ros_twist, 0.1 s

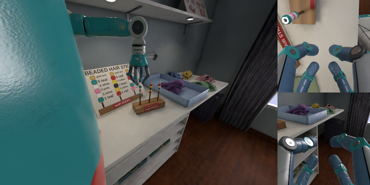R 321 -28 147, 85 53 0, 38 -61 -70, 30, tips 0 -22 123, 22 0 123, 0 21 123, -22 0 123. L 350 439 244, 1 0 -100, 63 -77 0, 26, tips 0 20 123, 19 0 123, 0 -19 123, -20 0 123. Base. Head 58 28. Camera 124 77 409, 47 75 -47, 85 -53 0

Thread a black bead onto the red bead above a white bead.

right_twist: {linear: {x: 0.010, y: 0.000, z: -0.003}, angular: {x: 0.00, y: 0.00, z: 0.00}}
right_gripper: {position: 0.029}
right_thumb: {thumb_x: 0.000, thumb_y: 0.000, thumb_z: 0.000}
right_index: {index_x: 0.000, index_y: 0.000, index_z: 0.000}
right_middle: {middle_x: 0.000, middle_y: 0.000, middle_z: 0.000}
right_ring: {ring_x: 0.000, ring_y: 0.000, ring_z: 0.000}
left_twist: {linear: {x: 0.011, y: 0.000, z: -0.003}, angular: {x: 0.00, y: 0.00, z: 0.00}}
left_gripper: {position: 0.026}
left_thumb: {thumb_x: 0.000, thumb_y: 0.000, thumb_z: 0.000}
left_index: {index_x: 0.000, index_y: 0.000, index_z: 0.000}
left_middle: {middle_x: 0.000, middle_y: 0.000, middle_z: 0.000}
left_ring: {ring_x: 0.000, ring_y: 0.000, ring_z: 0.000}
cmd_vel: {linear: {x: -0.077, y: -0.003}, angular: {z: 0.04}}
head: {pan: 0.00, tilt: 0.00}
